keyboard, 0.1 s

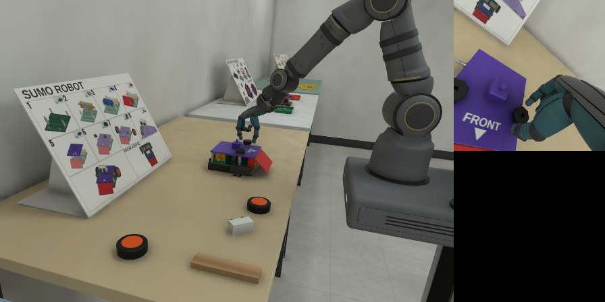R 80 290 1000, 1 100 0, -79 1 61, 22, tips 13 15 105, 13 63 105, 6 36 62. Base. Camera 378, 2 32 95, 100 -5 0

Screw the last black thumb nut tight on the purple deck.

> q6
